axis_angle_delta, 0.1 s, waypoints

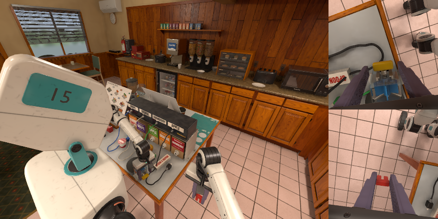R 346 -335 271, 0 0 -100, -7 100 0, 29. L 352 20 86, 2 5 -100, -99 16 -1, 66. Base. Camera 10 -413 900, 66 54 -52, 63 -77 1

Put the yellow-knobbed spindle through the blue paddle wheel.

right position: 0.2 8.6 -2.3; rotation: 0.02 0.01 1.00 18.7; gripper: 0.0
left position: 0.0 4.4 6.7; rotation: -0.02 0.03 -1.00 14.1
base: 0.0 0.0 0.0
